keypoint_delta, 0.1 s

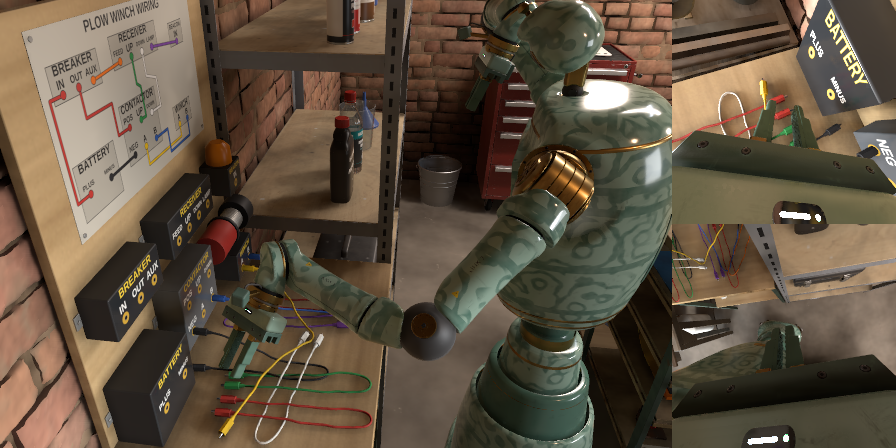R 310 376 1200, -34 94 2, 6 0 100, 6. L -191 705 709, -43 77 -48, -75 0 67, 23. Base. Camera 794, 0 50 87, 100 0 0

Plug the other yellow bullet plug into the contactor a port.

R500500500499500496500500505 L491528471512500482519500491 B500500500
